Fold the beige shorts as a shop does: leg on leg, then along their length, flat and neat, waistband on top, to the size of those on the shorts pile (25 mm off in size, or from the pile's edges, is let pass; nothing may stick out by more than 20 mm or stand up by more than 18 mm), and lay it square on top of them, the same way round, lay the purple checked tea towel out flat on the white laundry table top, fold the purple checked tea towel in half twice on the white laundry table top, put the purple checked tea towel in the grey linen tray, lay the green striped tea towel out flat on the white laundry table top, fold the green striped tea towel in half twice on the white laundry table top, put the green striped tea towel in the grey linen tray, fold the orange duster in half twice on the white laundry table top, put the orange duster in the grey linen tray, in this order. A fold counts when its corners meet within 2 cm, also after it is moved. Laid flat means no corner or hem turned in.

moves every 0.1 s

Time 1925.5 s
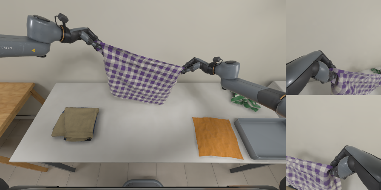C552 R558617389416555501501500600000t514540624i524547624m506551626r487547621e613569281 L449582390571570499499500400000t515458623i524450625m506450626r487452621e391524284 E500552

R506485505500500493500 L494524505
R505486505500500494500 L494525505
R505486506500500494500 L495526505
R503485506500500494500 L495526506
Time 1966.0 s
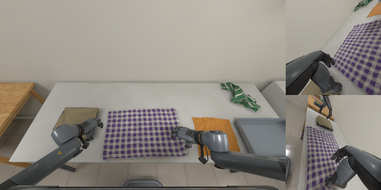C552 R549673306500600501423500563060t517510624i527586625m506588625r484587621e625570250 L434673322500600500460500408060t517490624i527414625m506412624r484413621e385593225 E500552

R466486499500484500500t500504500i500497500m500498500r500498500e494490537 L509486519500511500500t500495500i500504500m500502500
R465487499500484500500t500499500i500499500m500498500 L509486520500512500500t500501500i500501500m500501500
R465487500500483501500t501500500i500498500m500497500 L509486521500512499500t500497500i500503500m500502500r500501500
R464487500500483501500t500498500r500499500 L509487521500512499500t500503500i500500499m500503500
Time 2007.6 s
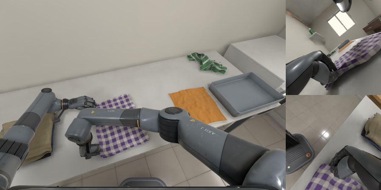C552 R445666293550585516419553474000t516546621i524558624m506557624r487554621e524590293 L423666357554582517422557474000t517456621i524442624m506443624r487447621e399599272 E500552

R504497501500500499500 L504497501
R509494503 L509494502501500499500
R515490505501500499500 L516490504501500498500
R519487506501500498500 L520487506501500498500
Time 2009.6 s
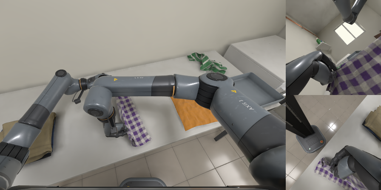C552 R482630305566572522432569477000t516546621i524558624m506558624r487554621e552571311 L461629369569569522434572479000t517456621i524442624m506443624r487447621e400601269 E500552

R516478505501501496500 L516479505501500497500
R516479505501500496500 L517480505501500496500
R517481506501500496500 L517480506502499496500e501498505
R517482505501500496500 L517482506502499497500
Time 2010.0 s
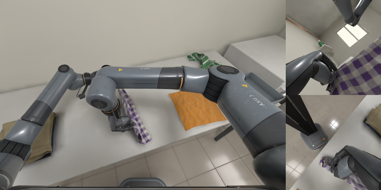C552 R490621307570568522436573479000t516546621i524558624m506558624r487554621e556566312 L468620371572565524438576480000t517456621i524442624m506443624r487447621e401600272 E500552

R518482506502500496500 L518483506502500496500
R519483506502500495500 L519483506502500494500
R520483506501500495500e511478503 L520482506502500493500
R520482506501500495500e511473503 L521483506502500493500
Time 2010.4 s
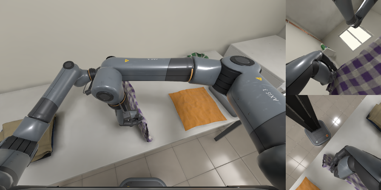C552 R498612310574563524441578480000t516546621i524558624m506558624r487554621e562559313 L477612374578558526445582482000t517456621i524442624m506443624r487447621e404601274 E500552

R521482507502500495500e512470502 L521483507502500493500
R522483507502500495500e512472500 L521483507502500493500e513503509
R522484507501500495500e512472498 L522484507502500493500
R522486507501500495500e512471497 L523486508503500494500
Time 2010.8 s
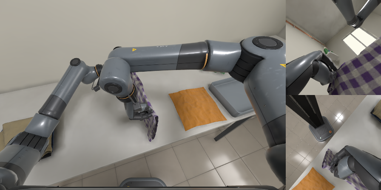C552 R508605313578556526447583482000t516546621i524558624m506558624r487554621e567546313 L487604377583549527454587485000t516456621i524442624m506443624r487447621e410603278 E500552

R523489507502501495500e513475496 L524489507503500494500
R523490507502501495500m500493497e513477495 L523491507502500493500
R523493507501500494500e511484496 L523494507502500493500
R523497508501500494500e512491496 L524498507502499493500
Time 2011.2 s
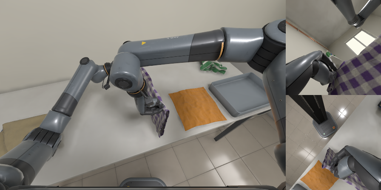C552 R519602317583549527453587484000t516546621i524558624m506558624r487554621e573537311 L497601380588539528463592488000t516456621i524442624m506443624r487447621e418605282 E500552

R524499508502500494500 L524499508503499492500
R524500508502500494500 L524502509503500492500t504480491
R524501508502500494500 L525502508503500492500
R525502508502500493500 L525502508503500492500m500506497
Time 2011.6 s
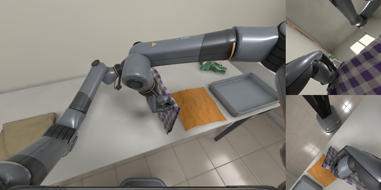C552 R530602320587541528462591487000t516546621i524558624m506558624r487554621e578535309 L508601384592527530475596492000t516455621i524442624m506443624r487447621e431606286 E500552

R525503508502500493500 L525503508503500491500i499516494m500507497r500501500
R525504508502500494500 L525504508503500491500
R523504507502500494500 L524505508502500492500t504480490i499517493
R521504506502500495500 L522504507502500494500
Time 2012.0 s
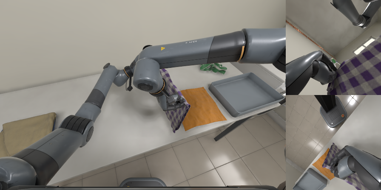C552 R540603324590531529471595490000t516546621i524558624m506558624r487554621e583534307 L519602388594513531487599496000t516455621i524442625m506443624r487448621e444602293 E500552

R516504505502500496500 L516504505502500495500
R511503504501500497500 L511503503501500496500
R505501502 L506501501
R501500500
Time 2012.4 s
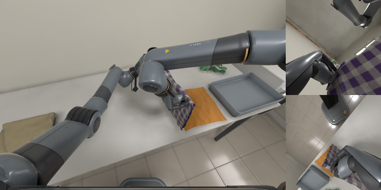C552 R545604325591528530474596491000t516546621i524558624m506558624r487554621e585534306 L524603389595509531492600497000t516455621i524442625m506443624r487448621e451596298 E500552

hold
hold
hold
hold
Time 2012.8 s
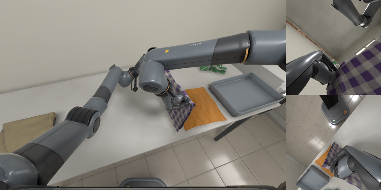C552 R545604325591528530474596491000t516546621i524558624m506558624r487554621e586534306 L524603389595509531492600497000t516455621i524442625m506443624r487448621e451596298 E500552

hold
L500500500
hold
hold
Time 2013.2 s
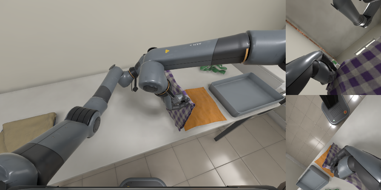C552 R545604325591528530474596491000t516546621i524558624m506558624r487554621e586534306 L524603389595509531492600497000t516455621i524442625m506443624r487448621e451596298 E500552

hold
hold
hold
hold
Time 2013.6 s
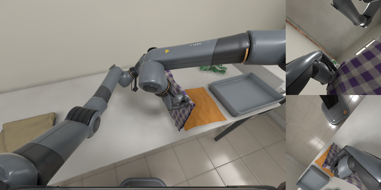C552 R545604325591528530474596491000t516546621i524558624m506558624r487554621e586534306 L524603389595509531492600497000t516455621i524442625m506443624r487448621e451596298 E500552

hold
hold
hold
hold
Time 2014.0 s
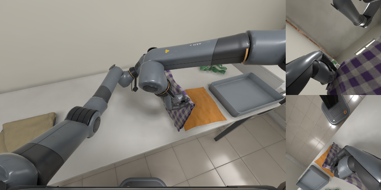C552 R545604325591528530474596491000t516546621i524558624m506558624r487554621e586534306 L524603389595509531492600497000t516455621i524442625m506443624r487448621e451596298 E500552

hold
hold
hold
hold
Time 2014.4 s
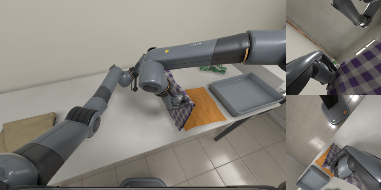C552 R545604325591528530474596491000t516546621i524558624m506558624r487554621e586534306 L524603389595509531492600497000t516455621i524442625m506443624r487448621e451596298 E500552

hold
hold
hold
hold
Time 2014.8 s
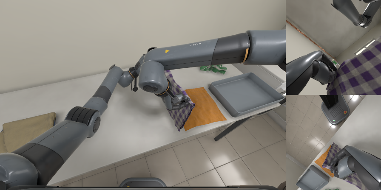C552 R545604325591528530474596491000t516546621i524558624m506558624r487554621e586534306 L524603389595509531492600497000t516455621i524442625m506443624r487448621e451596298 E500552

hold
hold
hold
hold
hold
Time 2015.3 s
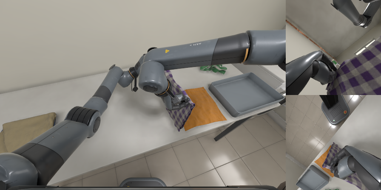C552 R545604325591528530474596491000t516546621i524558624m506558624r487554621e586534306 L524603389595509531492600497000t516455621i524442625m506443624r487448621e451596298 E500552

R496502498 L496502498
R492504497 L491504497
R486506495 L486507496
R483508494e480501508 L483508495
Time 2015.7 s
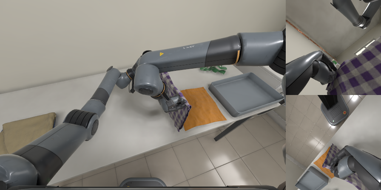C552 R540606324591528530474596491000t516546621i524558624m506558624r487554621e582536308 L519606388595509531492600497000t516455621i524442625m506443624r487448621e449598296 E500552

R482509494e478495507 L481509494501500500500
R482508494e479498507 L481508493e488509493
R482508493 L482508493e488506494
R482509494 L482507494e490505494
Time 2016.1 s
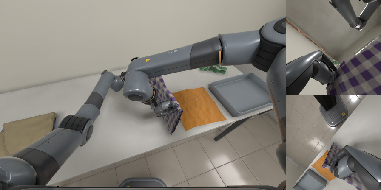C552 R533610321592527530474596491000t516546621i524558624m506558624r487554621e573535311 L511609385595509531491600498000t516455621i524442625m506443624r487448621e444601293 E500552

R482509494501500500500 L482509494e491507493
R482507494 L481508494e490506494
R481507494 L481507494
R481507493 L482506493
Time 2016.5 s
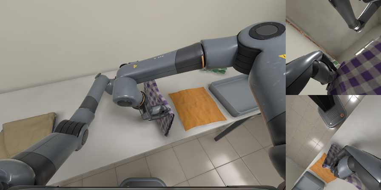C552 R524613319592527530474596492000t516546621i524558624m506558624r487554621e565539313 L503613383595509531492600498000t516455621i524442625m506443624r487448621e440604290 E500552

R481507493e478501502 L481507493
R481506493e476496501 L481507493e490505493
R481506494e478499501 L481507493
R481507494 L481506494
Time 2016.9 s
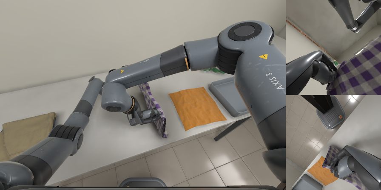C552 R516616316592527530474596492000t516546621i524558624m506558624r487554621e555539314 L494616380595509531491600498000t516455621i524442625m506443624r487448621e436606287 E500552

R482508494 L482508494
R483508494500500501500 L483508494
R484510494499500502500 L483509494499500501500
R484510495499500503500 L484510494499500502500
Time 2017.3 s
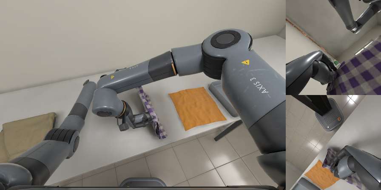C552 R509620313591528529473596491000t516546621i524558624m506558624r487554621e547543314 L487619378595510531491600497000t516455621i524442625m506443624r487448621e432608284 E500552

R484511495499500503500 L484511494499500503500
R485512495499500503500 L485512495499500503500
R485513495499500503500 L485513495499501503500
R485514495499500503500 L486513495499501503500
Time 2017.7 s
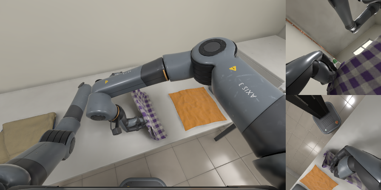C552 R501626311590533529469594490000t516546621i524558624m506558624r487554621e542548314 L480626375594515530486599495000t516455621i524442625m506443624r487448621e429608283 E500552

R486514495499499503500 L486514495499500503500
R486515495500499503500 L486514495499500503500
R486515495500500503500 L485514495499500503500
R486514495499500503500 L485514495499500504500
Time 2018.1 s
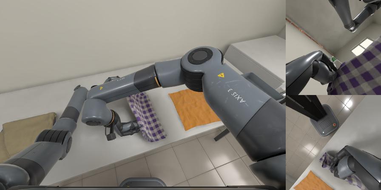C552 R495632309588536529465593489000t516546621i524558624m506558624r487554621e537553312 L474631373593519530482598494000t516455621i524442625m506443624r487448621e426607283 E500552

R486514495498500504500 L486515495499500504500
R486514495499500505500e496515497 L486514495499500505500
R486514495499500506500 L486513495498500507500
R487514495498500506500 L486513495497500509500
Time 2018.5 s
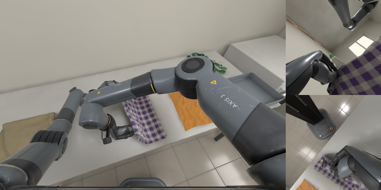C552 R488639307585544528458590487000t516546621i524558624m506558624r487554621e535559311 L467639371591529530472596491000t516455621i524442625m506443624r487448621e423606282 E500552

R487513495498500506500 L486512495497500509500
R486513496498500507500 L486513495497500509500
R486514496498500507500 L487513495497500508500e487498495
R487515495498500507500 L486514495497500509500e487498495
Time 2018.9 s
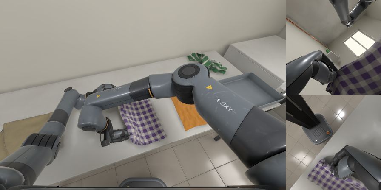C552 R482646305581553526449585484000t516546621i524558624m506558624r487554621e533563310 L461645369586542528460591487000t516455621i524442625m506443624r487448621e418606279 E500552

R487514496498499506500 L486514496497500509500
R487513496498499506500 L487513496497500509500
R487513495498500507500 L486512495497500509500
R486513495498500507500 L486512495497500509500
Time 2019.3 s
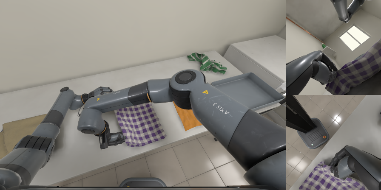C552 R476652303575562525441579481000t516546621i524558624m506558624r487554621e532567308 L454652367579555526448584483000t516455621i524442625m506443624r487448621e414606277 E500552

R486513495498500507500 L486512495497500509500
R486513495498500506500 L486512495497500508500
R485513495498500505500e496516493 L485512495498500507500
R485512495499500504500e495520491 L485512495499500505500
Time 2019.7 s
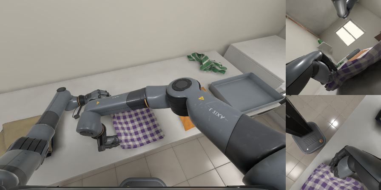C552 R469658301570568523435573479000t516546621i524558624m506558624r487554621e530572306 L447658365573565524439576480000t516455621i524442625m506443624r487448621e411605275 E500552

R485512495e493520489 L485512495499500504500
R484512495500500501500e490521486 L484511495499500503500
R484512494500500501500e489519485 L483511494499500503500
R484511494500500502500e489516486 L484510494499500503500
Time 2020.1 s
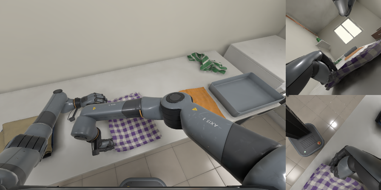C552 R462664298569569522434572479000t516546621i524558624m506558624r487554621e526581300 L440663362569568523435573479000t516455621i524442625m506443624r487448621e410604277 E500552

R485510495e490514486 L486509495499500502500
R488508495e490510488 L488508496499500502500
R491506496 L491506497
R493504498500500501500 L493504497499501502500
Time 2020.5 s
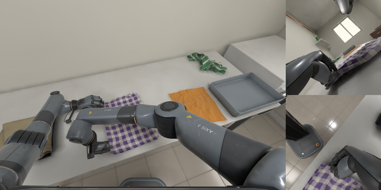C552 R456667296568570522433571479000t516546621i524558624m506558624r487554621e521586295 L435666361568570522433571478000t516455621i524442625m506443624r487448621e410601280 E500552

R496502499
hold
hold
hold
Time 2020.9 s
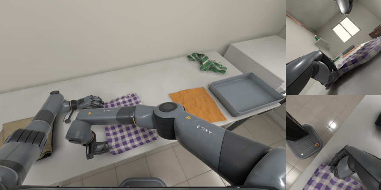C552 R456667296567571522433571479000t516546621i524558624m506558624r487554621e520586294 L435666360567571522432570479000t516455621i524442625m506443624r487448621e410601281 E500552

hold
R500500500499500501500 L500501500
R500501500499500503500 L499502500
R500501500499500505500 L499502500
R500501500498500505500 L500502500500499501500
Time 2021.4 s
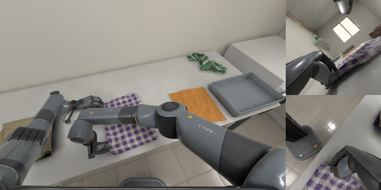C552 R456668296564574521430568478000t516546621i524558624m506558624r487554621e523586295 L434667360567571522432571478000t516455621i524442625m506443624r487448621e410600282 E500552

R501502499498500505500 L500502499
R500502499498500506500 L499502499500500502500
R500502500498500506500 L499502499
R500502500498500506500 L499503499499500501500
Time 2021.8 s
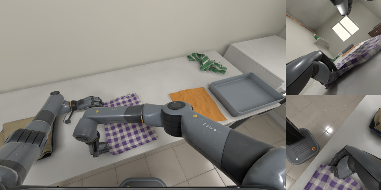C552 R455669296559579519425562476000t516546621i524558624m506558624r487554621e528588297 L434668360566572522431569478000t516455621i524442625m506443624r487448621e410601281 E500552

R501502500498499506500 L499503500499500501500
R500502500498499506500 L499502500
R500502500498500505500 L500502499500500501500
R500501500498500504500 L500501500
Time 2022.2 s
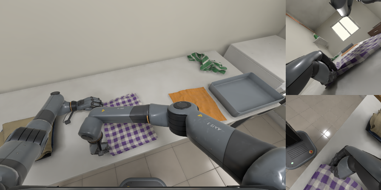C552 R455670296551585517420553473000t516546621i524557624m506558624r487554621e532590298 L433670360564573521430568478000t516455621i524442625m506443624r487448621e410600281 E500552

R500501500499500504500 L499501500500500501500
hold
R500501500499500501500
hold
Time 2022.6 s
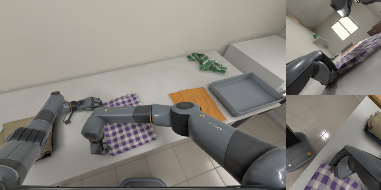C552 R455670296547587515418550473000t516546621i524557624m506558624r487554621e534590298 L433670360564574521430567477000t516455621i524442625m506443624r487448621e410600281 E500552

hold
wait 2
Rt504518492i499487495m500494498
Rt503506497i500494498m500499499r500505500
Rt501490501i500504500m500506500r499510500
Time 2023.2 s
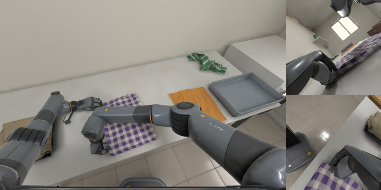C552 R455670296547587515418550472000t516545621i524558624m506558624r487556621e534591298 L433670360564574521430567477000t516455621i524442625m506443624r487448621e410600282 E500552

Rt501482503i501509501m500509501r499508499
Rt501480503i501510501m500509501r499508500
Rt500487502i501507501m500505501r500505500
Rt500495500i500502500
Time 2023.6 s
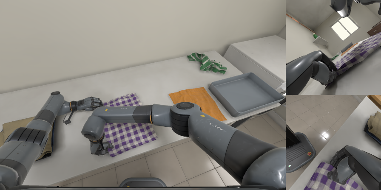C552 R455670296547587515418550472024t517526624i525567625m506567625r486565621e534590298 L433670360564574521430567477000t516455621i524442625m506443624r487448621e410600282 E500552

Rr500502500
Rt500501500
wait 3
R499499499
R497499498500500501500
R494499498
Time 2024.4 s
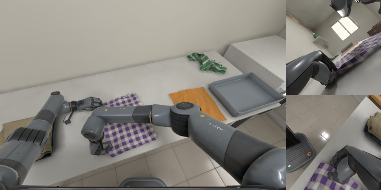C552 R454670296547587515417549473023t517527624i525567625m506567625r486567621e534590298 L433670360564574521430567477000t516455621i524442625m506443624r487448621e410600282 E500552

R492499497500500501500
R491499497500500502500
R492499497
R493499497500500501500
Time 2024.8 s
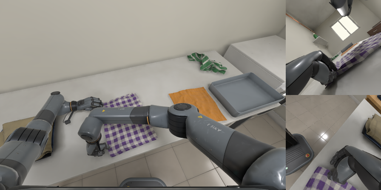C552 R451670295545588515416548472023t517527624i525567625m506567625r486567621e532591297 L433670360564574521430567477000t516455621i524442625m506443624r487448621e410600282 E500552

R492499497500501502500
R492499497
R492499497499500502500
R492499498
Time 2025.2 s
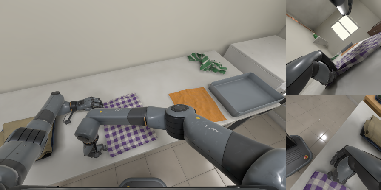C552 R447669293543589514415545473023t517527624i525567625m506567625r486567621e530591296 L433670360564574521430567477000t516455621i524442625m506443624r487448621e410600282 E500552

R494500498
R495499498500500501500
R497499499
R499500499
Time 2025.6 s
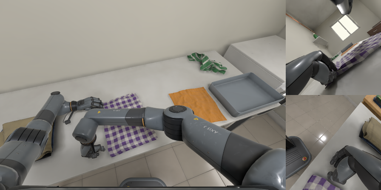C552 R444669293542590514415544473023t517527624i525567625m506567625r486567621e528591295 L433670360564574521430567477000t516455621i524442625m506443624r487448621e410600282 E500552

hold
hold
hold
R500490501499501502500t500499500i500501500r500501500
R500479501499502505500t500497500i500502500m500502500r500503500
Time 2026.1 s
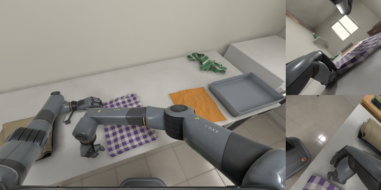C552 R444666293540591513413542473023t517527624i525567625m506567625r486567621e529591295 L433670360564574521430567478000t516455621i524442625m506443624r487448621e410600282 E500552

R501468503498503508500
R501463504497505510500i500502500m500502500e523489516
R500466505497506510500t500497500i500503500m500503500r500502500
R500474506498506508500t500498500r500502500
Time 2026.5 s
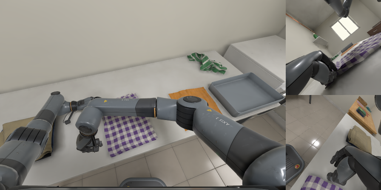C552 R444652294527596507406528479030t517524624i526570625m506570625r485570621e538587301 L433670360564574521430567477000t516455621i524442625m506443624r487448621e410600282 E500552

R503481510499508506500t500497500i500503500m500503500r500503500
R506486513499510504500
R511488517500511503500t500497500i500502500m500502500r500503500
R516489521500512503500i500502500m500502500
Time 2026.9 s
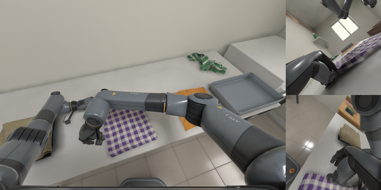C552 R447646301521598503403522494035t517521624i526573625m506573625r485573621e547586304 L433670360564574521430567478000t516455621i524442625m506443624r487448621e410600282 E500552

R521489525500512503500t500497500i500503500m500503500r500502500
R525490529501512502500i500502500
R527491532501512502500t500497500i500502500m500503500r500502500e530500500
R528492533500511503500i500502500r500502500e531506495
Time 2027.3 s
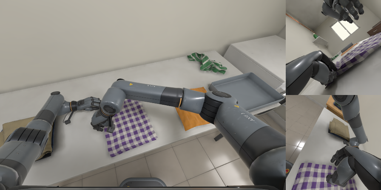C552 R458641314517598500402517512041t517518624i526575625m506576625r485575621e559585305 L433670360564574521430567478000t516455621i524442625m506443624r487448621e410600281 E500552

R529494533500511503500t500497500i500503500m500502500r500503500e530506493
R531494535500512503500e528503493
R530495536501512503500t500497500i500502500m500502500r500503500e525502493
R528496536501511502500i500502500m500502500e521501494
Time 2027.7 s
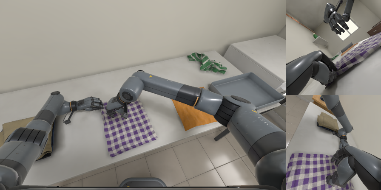C552 R471639329512599498405512529046t517515624i526578625m506578625r485578621e572587301 L433670360564574521430567478000t516455621i524442625m506443624r487448621e410600281 E500552

R526497534500511502500t500497500i500502500m500503500r500503500e517502493
R523497533500512503500i500502500e513505492
R519499532500513502500t500497500i500503500m500503500r500503500e505513489
R516500531500514500500e495521487
